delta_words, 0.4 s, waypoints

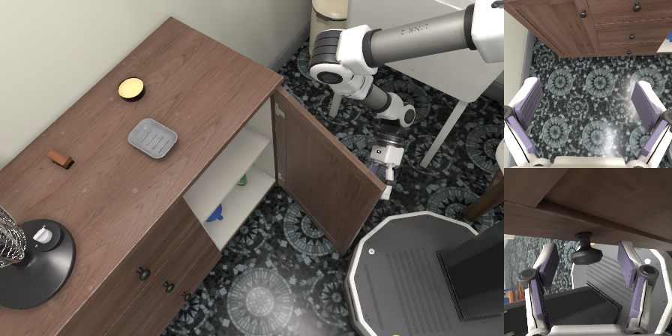R 264 982 394, -27 55 -79, -36 70 61, 67. L -102 587 -152, -68 68 26, 56 26 78, 96. Camera 1638, -7 90 44, 100 8 0

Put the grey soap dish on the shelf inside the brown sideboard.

R right 8 up 35 away 22 tipright 8 open 1 L right 0 tipaway 0
